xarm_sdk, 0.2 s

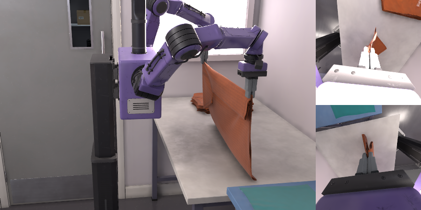R 447 -282 363, 0 0 -100, -100 -4 0, 5. L 420 344 363, 0 1 -100, 100 4 0, 7. Base. Camera -44 -1521 744, 11 94 -31, 99 -11 1
right.set_servo_cartesian([447.5, -282.4, 362.8, 180.0, 0.2, -87.5])
right.set_gripper_position(50)
left.set_servo_cartesian([420.2, 344.4, 362.8, -179.9, -0.3, 92.1])
left.set_gripper_position(59)
base.move(0.0, 0.0, 0.0)

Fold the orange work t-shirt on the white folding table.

right.set_servo_cartesian([446.9, -283.2, 389.6, 180.0, 0.2, -87.5])
right.set_gripper_position(65)
left.set_servo_cartesian([420.3, 344.3, 389.7, -179.8, -0.4, 92.2])
left.set_gripper_position(70)
